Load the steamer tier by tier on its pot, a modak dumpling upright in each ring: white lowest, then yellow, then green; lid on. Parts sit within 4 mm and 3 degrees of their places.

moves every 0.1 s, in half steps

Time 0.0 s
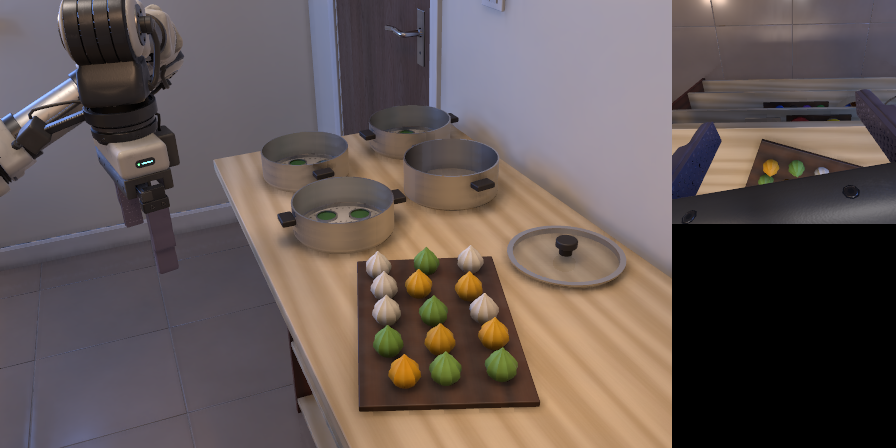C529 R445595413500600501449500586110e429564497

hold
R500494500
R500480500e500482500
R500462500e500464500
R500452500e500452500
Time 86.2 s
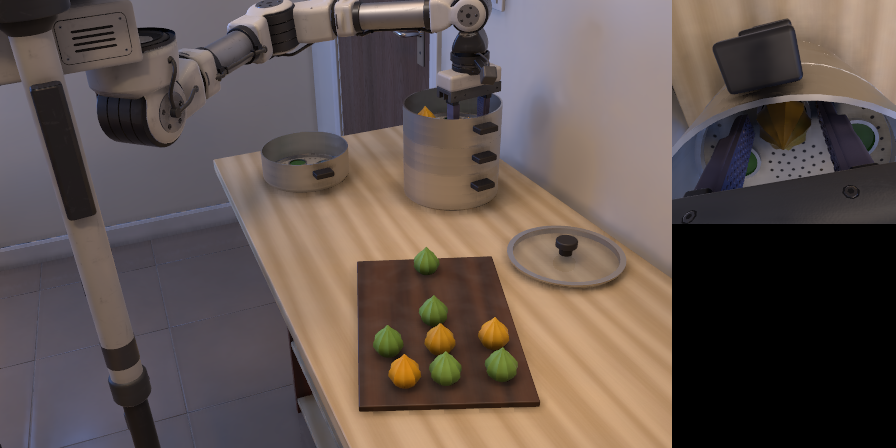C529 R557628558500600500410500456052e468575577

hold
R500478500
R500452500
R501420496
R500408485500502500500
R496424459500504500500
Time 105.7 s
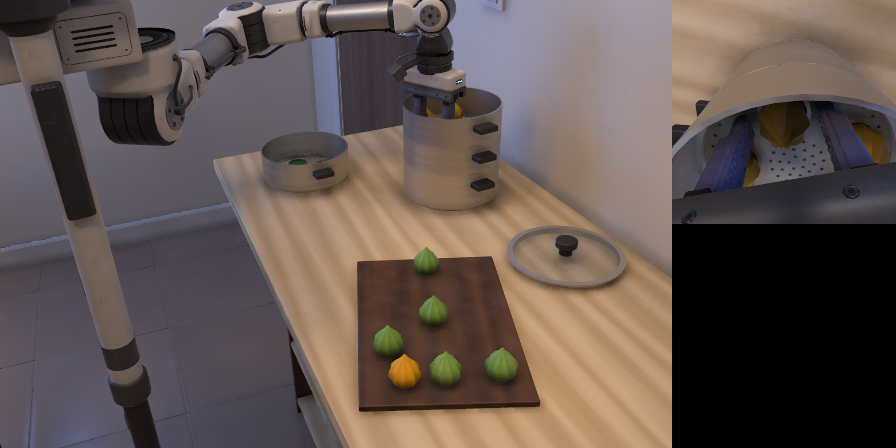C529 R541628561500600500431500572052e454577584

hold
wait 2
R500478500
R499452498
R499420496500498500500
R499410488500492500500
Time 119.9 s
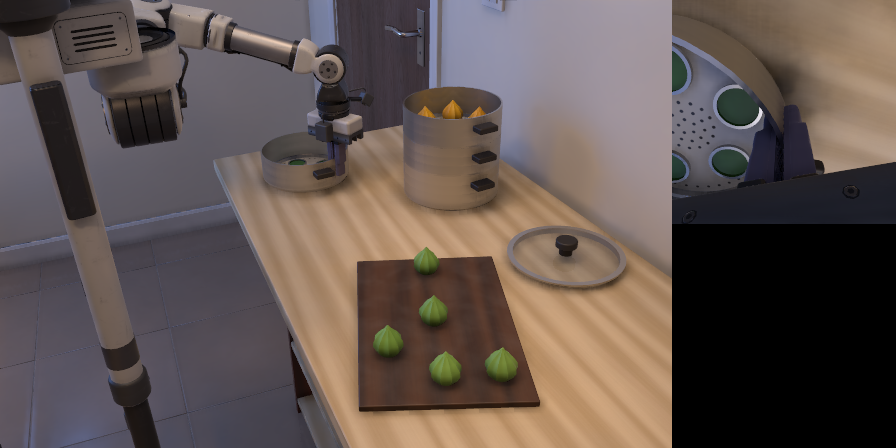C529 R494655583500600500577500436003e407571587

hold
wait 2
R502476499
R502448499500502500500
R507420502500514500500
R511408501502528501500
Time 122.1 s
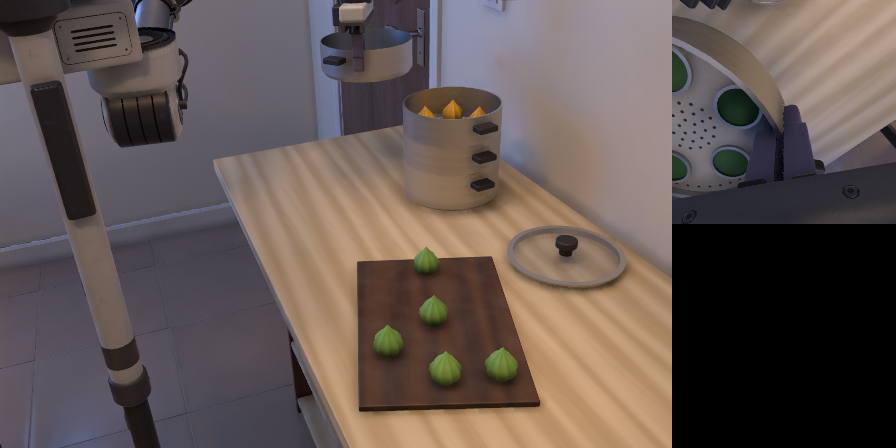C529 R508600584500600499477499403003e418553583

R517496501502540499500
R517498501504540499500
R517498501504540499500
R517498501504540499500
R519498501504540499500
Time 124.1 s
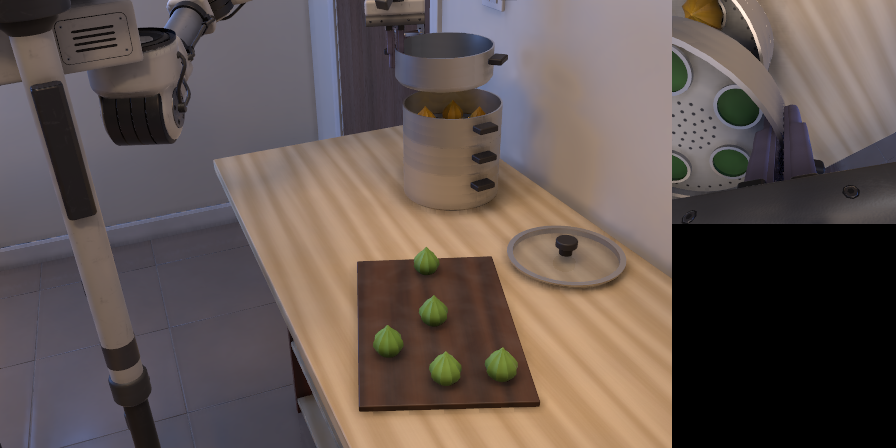C529 R526600584500600500401500510003e437560585

R517498501501540498500e518502499
R517498501499540498500e518506499
R519498501499540498500e520504498
R518500499499540498500
R516504499501540498500
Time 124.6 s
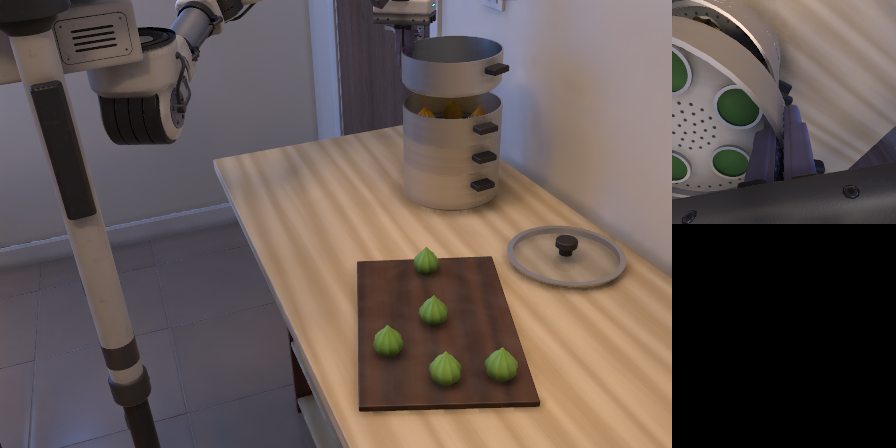C529 R530600585500600500409500541003e442561584

R515514500499532496500
R511522501499524496500
R504518501499512498500
R502506499
R499498498498500499500
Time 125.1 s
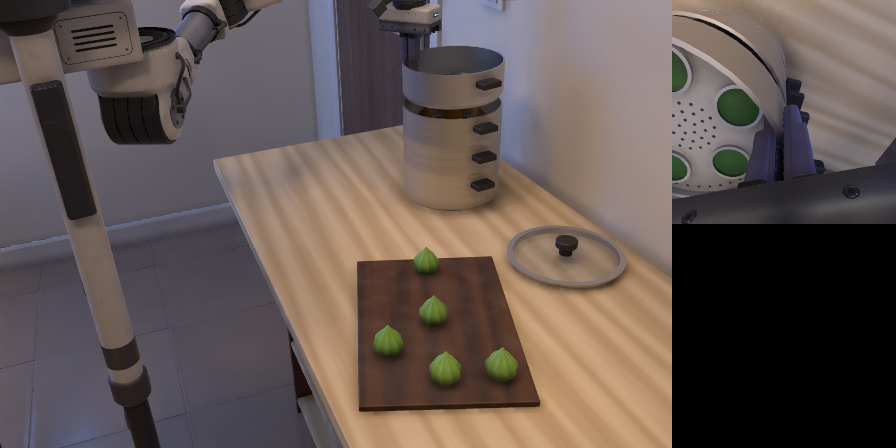C529 R532604585500600501420500560003e444563585

R500498500
hold
R500504500498502499500
R502516499498506501500
R502524499
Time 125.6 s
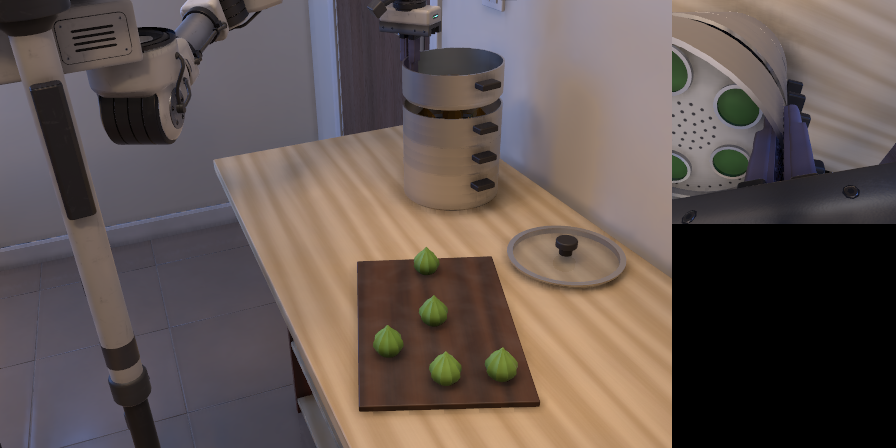C529 R532605585500600499421500562003e444565585

R502526499
R500518500
R500512500
R500506500500500500533
hold
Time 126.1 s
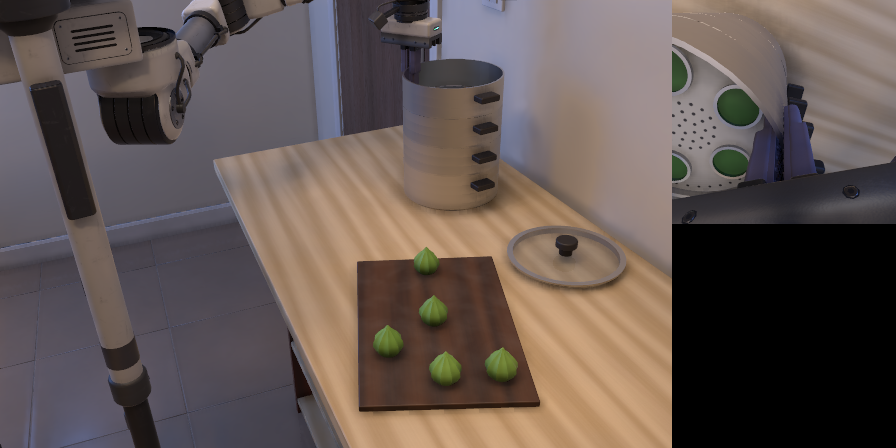C529 R532610585499600500422499562003e444567585

hold
hold
hold
hold
hold
hold
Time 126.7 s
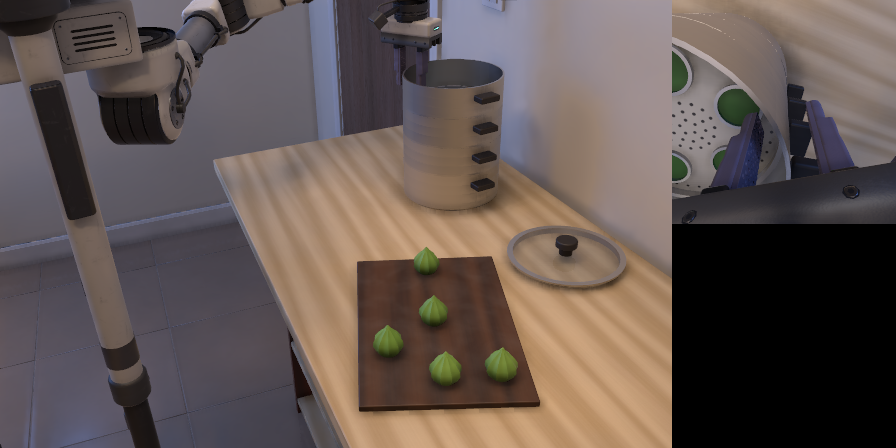C529 R532610585499600500422500562036e444567585

R500478500
R499454498500500500516
R499430490
R499424475
R500442444
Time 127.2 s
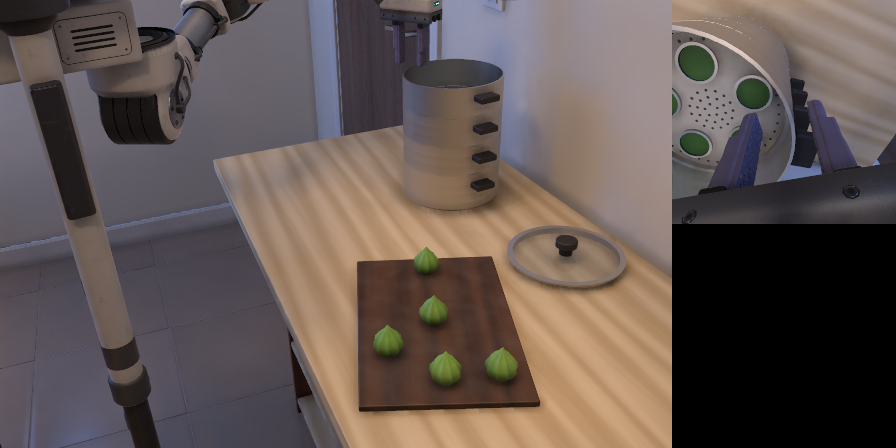C529 R532597582499600500422500562046e445561584

R500470413
R498492392
R496498387
R496504385
R496512387
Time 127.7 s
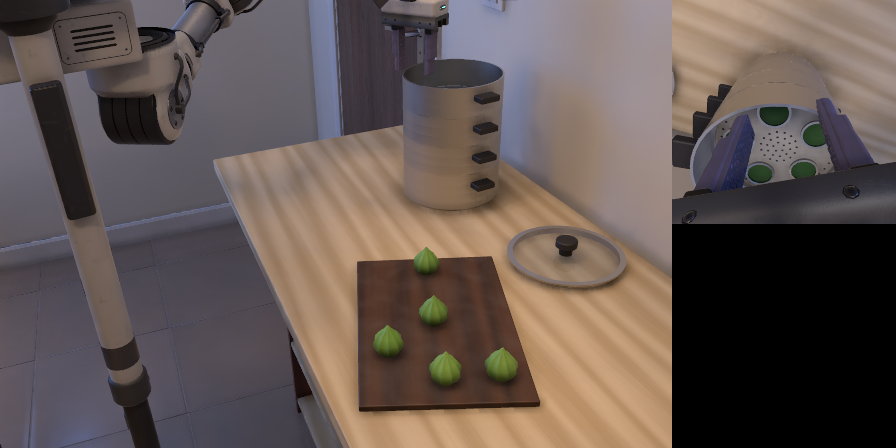C529 R531595555499600500422499562052e447557582

R498532392
R498552401
R498570409
R498576413
R496578416
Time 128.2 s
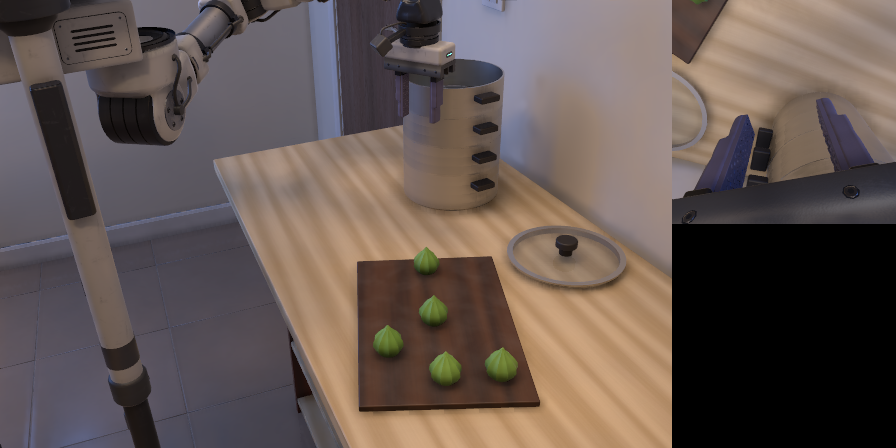C529 R531610531499600500422499562052e455560580

R496578416
R498578415
R498578415
R498578415
R496576416
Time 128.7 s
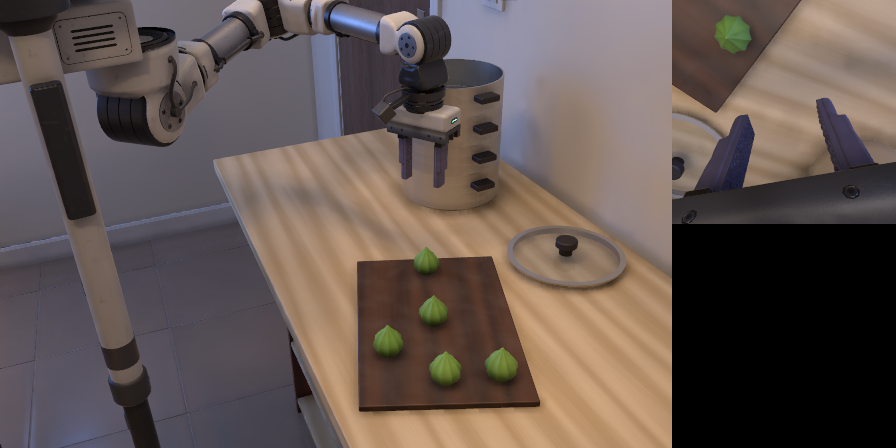C529 R530629510499600500422499562052e467567576

R498576415
R497574420
R497562432
R498546451
R500524473
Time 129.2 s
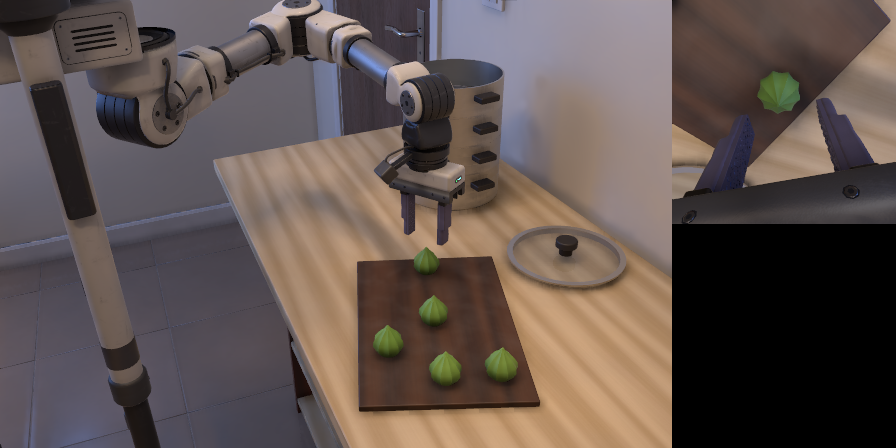C529 R530645493499600500422499562052e481574569

hold
hold
hold
R500520500
R500542500
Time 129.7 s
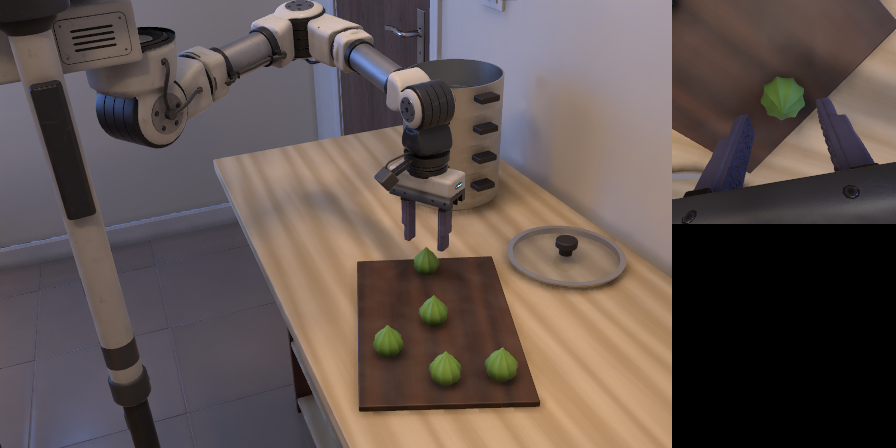C529 R530648492500600500422500562052e482575568

R500554500
R500548500
R500536500
R500522500
R500510500
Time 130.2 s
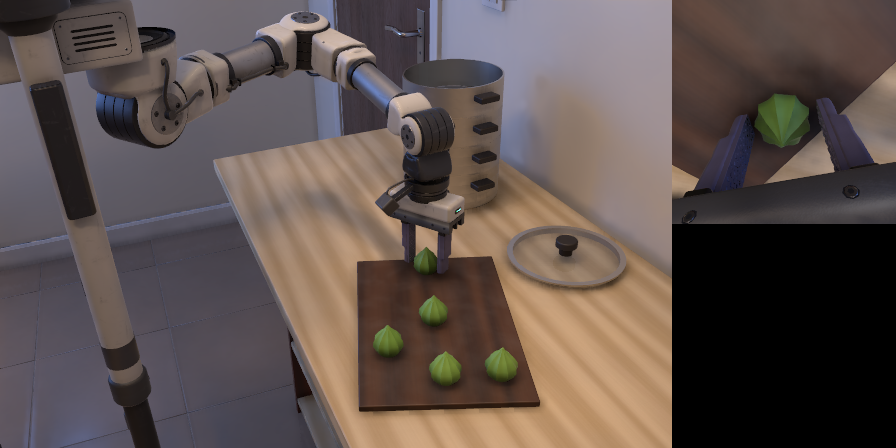C529 R530657492499600500422500562052e483580568

R500504500
hold
R500500500499500498478
hold
hold
hold
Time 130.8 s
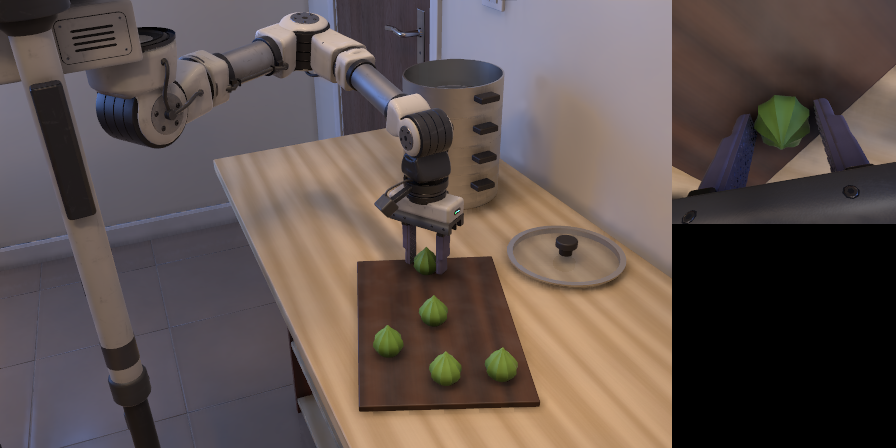C529 R530657492500600500422501562041e482581568

hold
hold
hold
hold
hold
R500478500
